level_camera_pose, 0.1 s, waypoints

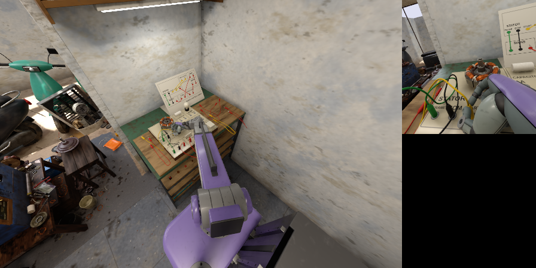R -211 748 643, -63 67 -40, -53 0 85, 0, tips 21 37 105, 20 55 102, 7 32 71, -8 29 65, -17 31 57. Base. Head -42 50. Camera 1673, 0 76 65, 100 0 0
R447687411437567460447500585000t500500500i500500500m500500500r500500500l500500500 B500500500 E500500

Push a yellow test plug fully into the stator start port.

Rt499519487i503485489r500500499l501500501 B500501500
